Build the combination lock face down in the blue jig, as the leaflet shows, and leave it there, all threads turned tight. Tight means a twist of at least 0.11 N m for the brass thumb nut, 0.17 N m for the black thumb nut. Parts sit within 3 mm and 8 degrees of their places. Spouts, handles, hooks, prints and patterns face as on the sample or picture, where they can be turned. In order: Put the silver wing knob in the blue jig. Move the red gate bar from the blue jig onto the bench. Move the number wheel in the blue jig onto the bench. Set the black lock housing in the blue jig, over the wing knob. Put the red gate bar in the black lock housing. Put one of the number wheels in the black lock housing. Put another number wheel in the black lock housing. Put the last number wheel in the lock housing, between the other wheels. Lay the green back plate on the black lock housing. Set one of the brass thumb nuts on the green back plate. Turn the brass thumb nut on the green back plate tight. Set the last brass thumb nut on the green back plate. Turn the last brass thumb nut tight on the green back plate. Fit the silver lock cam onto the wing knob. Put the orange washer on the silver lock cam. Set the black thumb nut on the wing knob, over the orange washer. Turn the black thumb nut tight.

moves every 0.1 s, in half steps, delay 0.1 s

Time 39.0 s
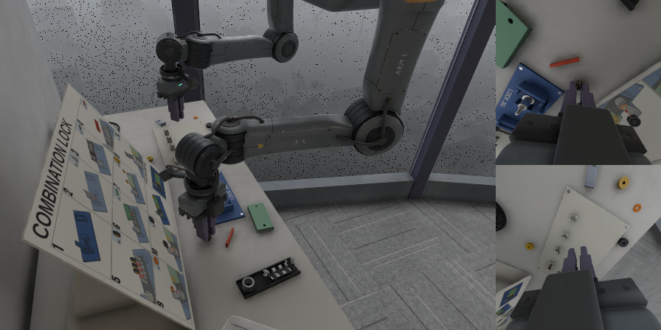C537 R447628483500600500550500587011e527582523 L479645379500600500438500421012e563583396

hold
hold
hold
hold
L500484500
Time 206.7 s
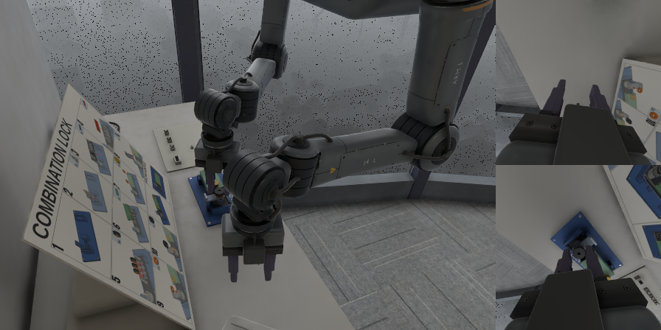C537 R485634403500600500401500512029e517582487 L503629341500600500400500494049e583582382

R498500498500408500500
R498500498500398500500
R500500500500396500500
R500500502500396500500
R500500500498396500500
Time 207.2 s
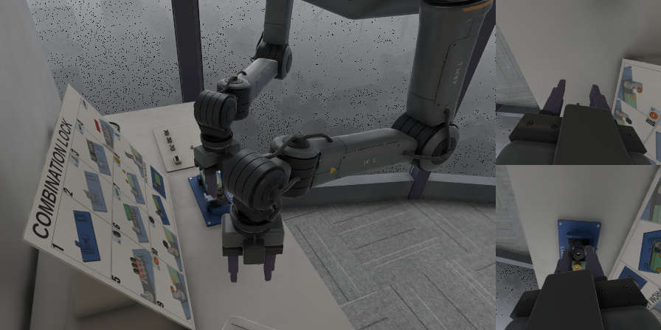C537 R485634403501600500425501433029e520582486 L503628341500600500400500494049e583582382

R500500500498396500500e506500499
R500500500500394502500
R500500500500394502500
R500500500500396500500
R500500500500396500500
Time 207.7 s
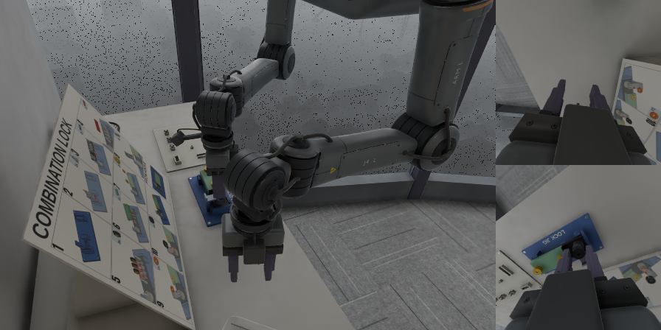C537 R485634403500600500516500401029e522582485 L503629341500600500400500494049e583582382

R500500500500396500500
R500500500500396500500
R500500500500400500500
R500500500500422500500
R500500500500448500500
